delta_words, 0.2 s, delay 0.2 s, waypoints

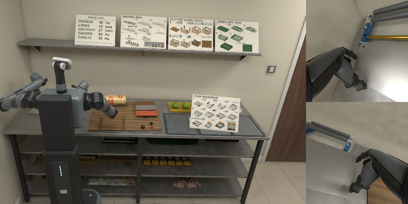R -616 992 2043, -31 95 1, 7 2 100, 53, tips 12 -1 124, 28 92 125, 6 44 73, -13 40 66. L -981 975 1979, 20 96 -18, 78 -26 -56, 53, tips 17 1 124, 28 -93 125, 6 -44 75, -13 -40 66. Base. Camera 1131, 2 43 90, 100 -6 0

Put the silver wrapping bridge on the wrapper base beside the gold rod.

R left 5 up 5 near 6 tipaway 0 open 1t505500501i500500500m500500501r500500501 L right 5 up 4 near 5 tipaway 1 cw 1 tipright 1 close 15t500500500i499514501m500499500r500500501
